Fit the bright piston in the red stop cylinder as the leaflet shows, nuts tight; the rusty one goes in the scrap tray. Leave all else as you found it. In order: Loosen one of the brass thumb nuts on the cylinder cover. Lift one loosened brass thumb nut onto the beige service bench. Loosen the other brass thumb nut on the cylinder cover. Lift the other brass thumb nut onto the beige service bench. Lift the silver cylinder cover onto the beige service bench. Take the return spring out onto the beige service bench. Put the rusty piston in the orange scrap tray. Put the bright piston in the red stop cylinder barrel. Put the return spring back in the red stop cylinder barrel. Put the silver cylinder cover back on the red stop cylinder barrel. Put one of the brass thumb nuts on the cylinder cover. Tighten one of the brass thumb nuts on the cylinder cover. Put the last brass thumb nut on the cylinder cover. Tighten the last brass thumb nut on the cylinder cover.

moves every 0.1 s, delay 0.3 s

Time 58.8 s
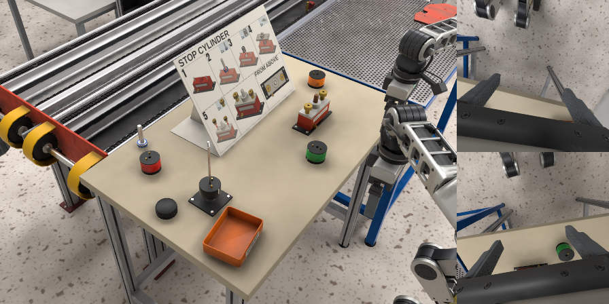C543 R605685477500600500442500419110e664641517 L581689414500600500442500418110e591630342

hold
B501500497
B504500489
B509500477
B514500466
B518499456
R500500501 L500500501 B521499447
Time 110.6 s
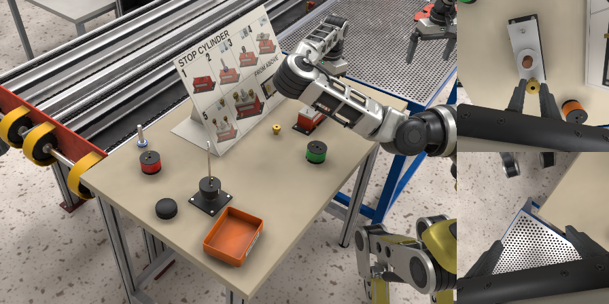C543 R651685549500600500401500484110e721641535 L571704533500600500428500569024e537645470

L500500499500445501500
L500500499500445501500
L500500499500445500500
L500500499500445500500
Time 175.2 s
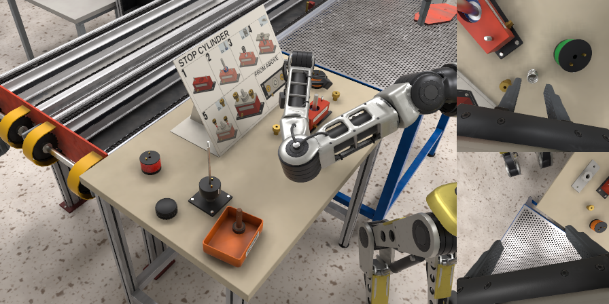C543 R651654549500600500401500484110e721610535 L544710496500600500508500400041e537670426

L500519500
L500516500
L500511500
L500506500
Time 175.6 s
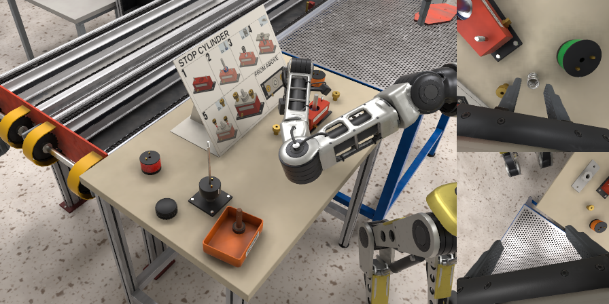C543 R651654549500600500401500484110e721610535 L544717496500600500508500400041e538671426

L500502500
hold
hold
L500500500500500500479
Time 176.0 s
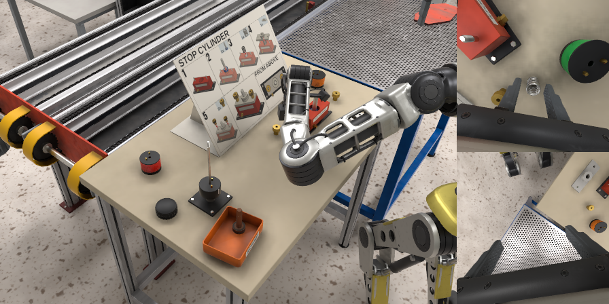C543 R651654549500600500401500484110e721610535 L544720496500600500508500400041e538672425

hold
hold
hold
hold
L500500500500500500496
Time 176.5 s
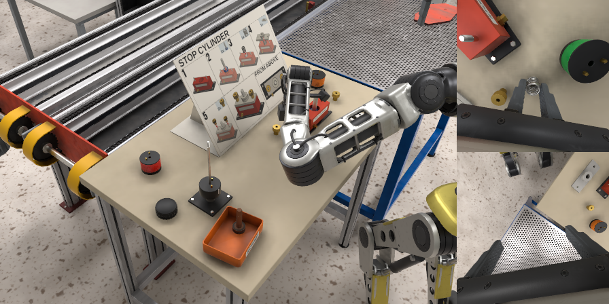C543 R651654549500600500401500484110e721610535 L544720496500600500508500400023e538672425

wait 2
L500489500
L500477500
L501465500e495492505
L501458501e491482508
L504455506e487476514
L510458513e485473522
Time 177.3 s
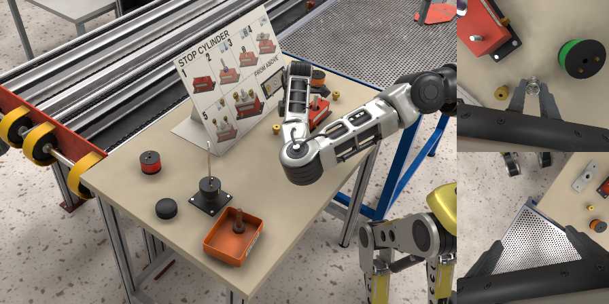C543 R651654549500600500401500484110e721610535 L544711496500600500508500400023e537670426

L516466523
L521477531
L525488536
L527495538
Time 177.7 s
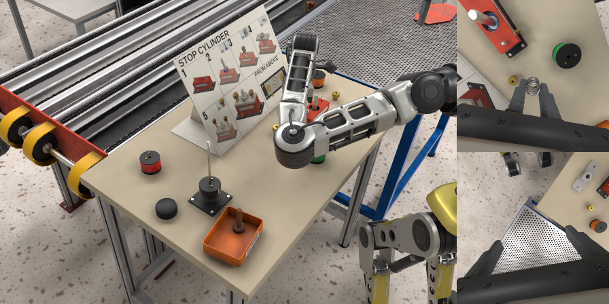C543 R651654549500600500401500484110e721610535 L548693502500600500508500400023e531657436

L527500539
L525503536
L517510524
L507515511
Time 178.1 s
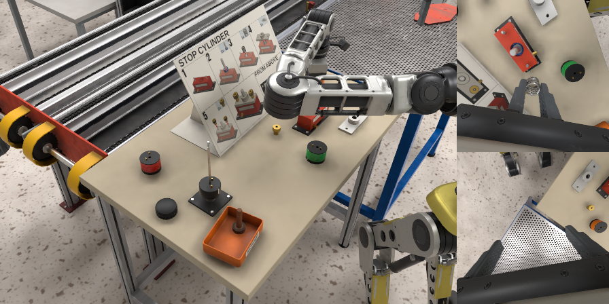C543 R651654549500600500401500484110e721610535 L558689516499600499508499400023e529633454

L501512503
hold
hold
hold
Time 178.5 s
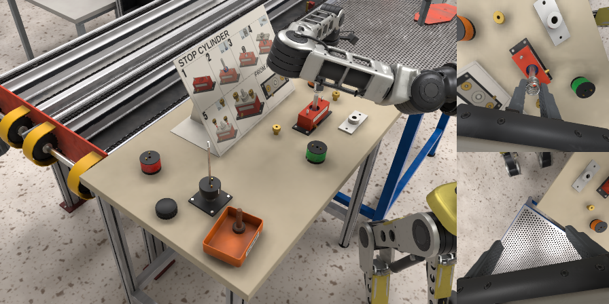C543 R651654549500600500401500484110e721610535 L564693525500600500508500400023e531627463

L499504500
L499507500
L500509500
L500508500
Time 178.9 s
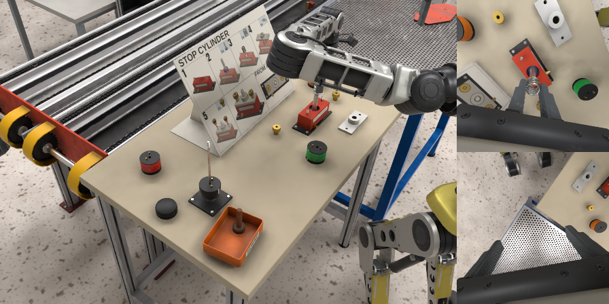C543 R651654549500600500401500484110e721610535 L564695525500600500508500400023e531627462

hold
L500501500
hold
hold
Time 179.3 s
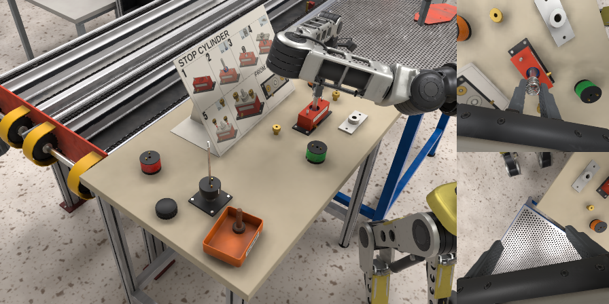C543 R651654549500600500401500484110e721610535 L564698525500600500508500400023e531628463

L500509500
L500517500
L500521500
L500520500
L500520500
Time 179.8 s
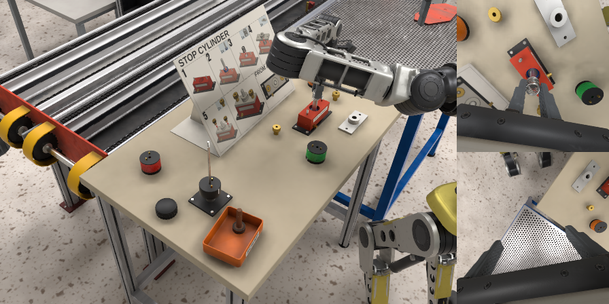C543 R651654549500600500401500484110e721610535 L564703525500600500508500400023e531628464

L500517500
L500510500e502497505
hold
hold
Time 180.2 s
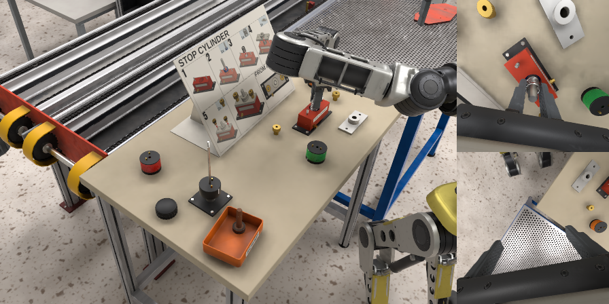C543 R651654549500600500401500484110e721610535 L564710525500600500508500400023e531629467

hold
L500501500500500500515
hold
L500501500
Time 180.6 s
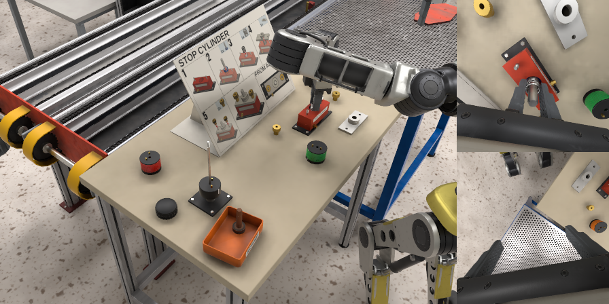C543 R651654549500600500401500484110e721610535 L564710525500600500508500400023e531628467

hold
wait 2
L500488500
L500476500
L501466500500503500500
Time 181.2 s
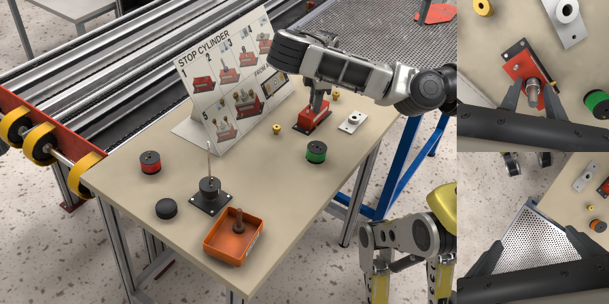C543 R651654549500600500401500484110e721610535 L564711525500600500508500400038e531628467

L504464499500509500505
L512475499500525500500
L520490498499542500505e503494508
L524498497499550500500e504495512
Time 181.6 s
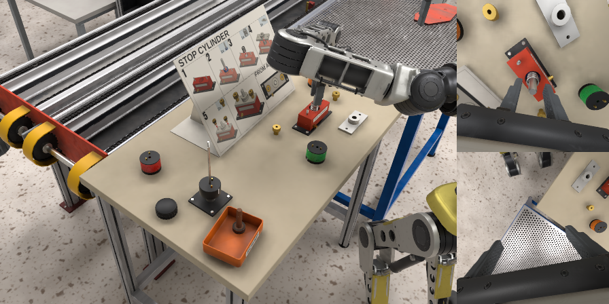C543 R651654549500600500401500484110e721610535 L565700525500600500504500400039e531626463

L524500497500551500504e505494513
L524500498500551500500e504494513
L524501498500552500504
L523502498499552500500
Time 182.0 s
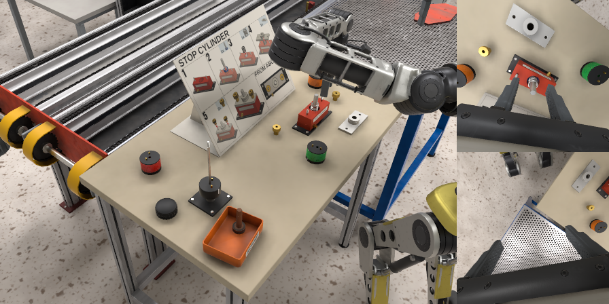C543 R651654549500600500401500484110e721610535 L575695523500600500437500423052e533623467

L523502497499551500505
L524506497500551499500
L524511497500550499503
L521520498500545499500e513493523
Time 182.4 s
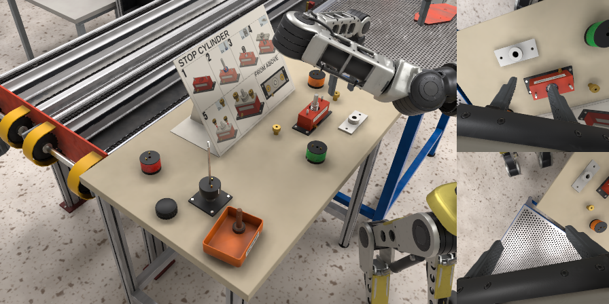C543 R651654549500600500401500484110e721610535 L584695523499600500402499481061e536619475

L517528498500538500500e514495525
L510529498500524500500
L504525499500510500500
L501515500
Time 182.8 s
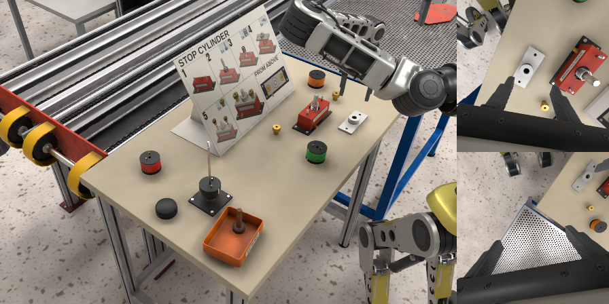C543 R651654549500600500401500484110e721610535 L594702521500600500414500550064e542617485

L500505500500500500500
hold
hold
L500508501
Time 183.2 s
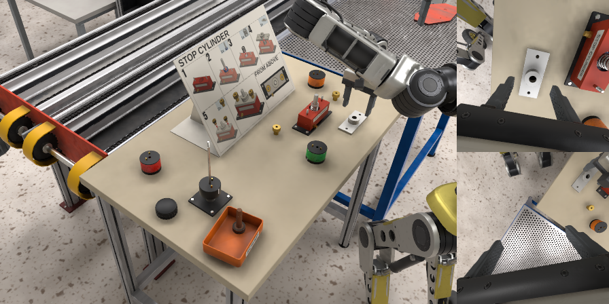C543 R651654549500600500401500484110e721610535 L596711521499600500423500563064e543619489

L500517501500500499500
L500522501
L500522500
L500519500
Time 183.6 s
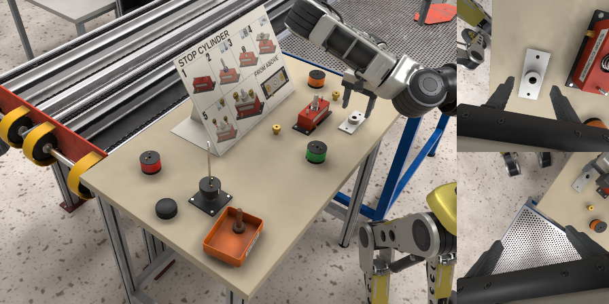C543 R651654549500600500401500484110e721610535 L596716521500600500423500563064e543621491

L500513500
L501506500
L500502500
hold
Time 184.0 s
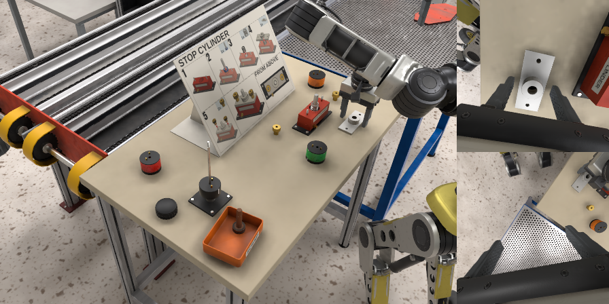C543 R651654549500600500401500484110e721610535 L596723521500600500423500563064e545625494

hold
L500500500500500500460
L500500500500500500460
L500500500500500500460
L500500500500500500490
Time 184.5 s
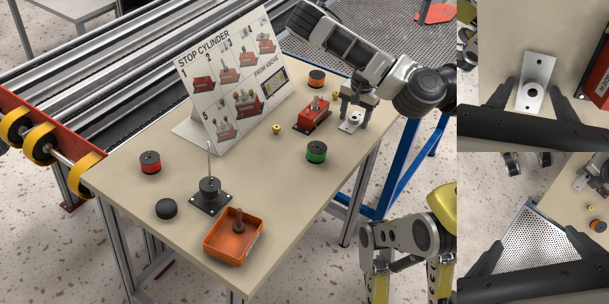C543 R651654549500600500401500484110e721610535 L596723521500600500423500563058e545625495

L500500500500500500490
L500500500500500500490
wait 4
L500487500
L500473500
L500459500
L499451500e493482476
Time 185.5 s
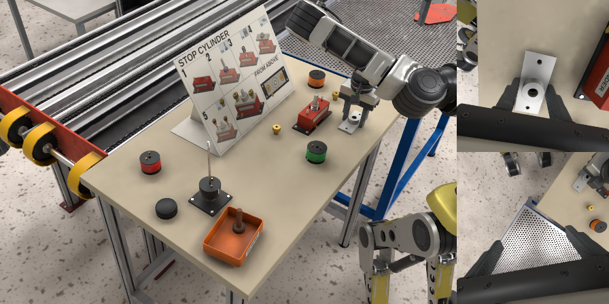C543 R651654549500600500401500484110e721610535 L596721521500600500423500563045e544624494

L493449501e491486471
L483453502e489491468
L469465503e485502465
L457478505500499501500e483512465
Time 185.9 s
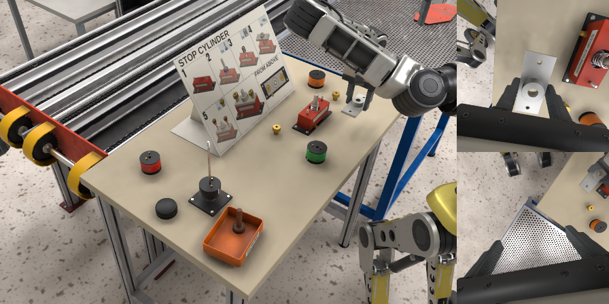C543 R651654549500600500401500484110e721610535 L593699522501600500423500563045e541616483

L449490506
L449498506
L459506504
L473511503
